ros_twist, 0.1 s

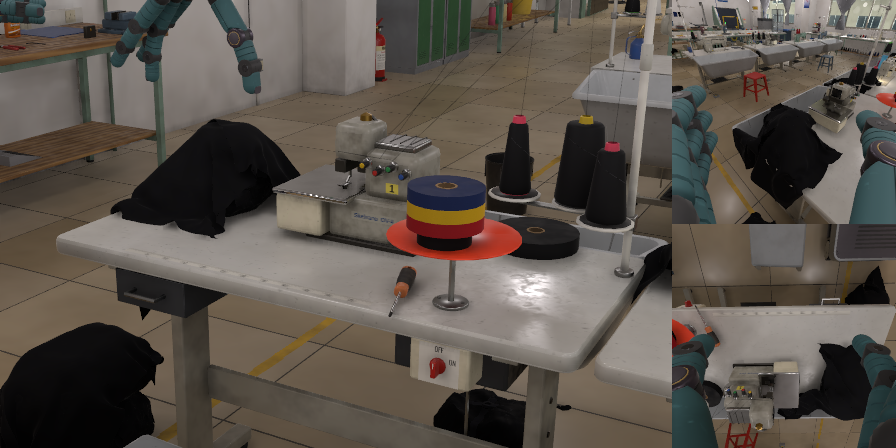R 431 -595 423, 0 0 -100, 1 100 0, 199, tips 0 -116 232, 37 164 207, 0 112 235, -37 164 207. L 667 60 485, 69 -71 -12, -71 -70 3, 202, tips 0 120 232, 37 -117 234, 0 -117 234, -37 -117 234. Camera -1011 -1703 735, 82 47 -32, 50 -87 1

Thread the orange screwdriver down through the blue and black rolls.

right_twist: {linear: {x: 0.014, y: -0.063, z: -0.040}, angular: {x: -0.14, y: -0.10, z: -0.27}}
right_gripper: {position: 0.194}
right_thumb: {thumb_x: 0.000, thumb_y: 0.014, thumb_z: 0.001}
right_index: {index_x: 0.000, index_y: 0.000, index_z: 0.000}
right_middle: {middle_x: 0.000, middle_y: -0.032, middle_z: 0.002}
right_ring: {ring_x: 0.000, ring_y: 0.000, ring_z: 0.000}
left_twist: {linear: {x: 0.000, y: -0.001, z: 0.000}, angular: {x: 0.00, y: 0.00, z: 0.00}}
left_gripper: {position: 0.202}
left_thumb: {thumb_x: 0.000, thumb_y: 0.000, thumb_z: 0.000}
left_index: {index_x: 0.000, index_y: 0.000, index_z: 0.000}
left_middle: {middle_x: 0.000, middle_y: 0.000, middle_z: 0.000}
left_ring: {ring_x: 0.000, ring_y: 0.000, ring_z: 0.000}
